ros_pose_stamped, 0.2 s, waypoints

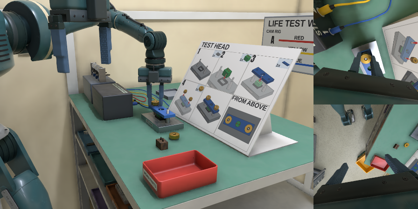R 415 42 1109, 0 0 -100, 0 100 0, 110. L 353 446 916, 0 0 -100, 95 32 0, 27. Base. Camera 776 -362 1178, -44 85 -29, 89 46 -1
right_pose: {position: {x: 0.4150, y: 0.0419, z: 1.1090}, orientation: {x: 0.001, y: 1.000, z: 0.000, w: 0.000}}
right_gripper: {position: 0.1100}
left_pose: {position: {x: 0.3527, y: 0.4462, z: 0.9162}, orientation: {x: 0.584, y: 0.812, z: -0.002, w: 0.001}}
left_gripper: {position: 0.0274}
base: {forward: 0.0000, left: 0.0000, turn_left: 0.000}

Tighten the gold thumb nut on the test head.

right_pose: {position: {x: 0.4146, y: 0.0420, z: 1.1090}, orientation: {x: 0.001, y: 1.000, z: 0.000, w: 0.001}}
left_pose: {position: {x: 0.3528, y: 0.4463, z: 0.9162}, orientation: {x: 0.774, y: 0.633, z: -0.002, w: 0.000}}
left_gripper: {position: 0.0000}
